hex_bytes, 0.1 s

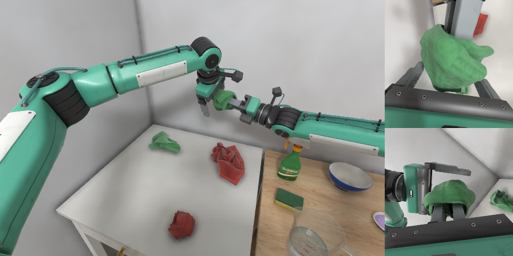R 112 255 582, -81 -8 59, 38 69 61, 14. L 80 278 615, 22 88 41, -55 46 -70, 100. Base. Head 12 32. Camera 1403, 0 53 85, 100 0 0

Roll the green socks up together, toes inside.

7FF80281480B80285EDF580080080080080080017B800800800800800
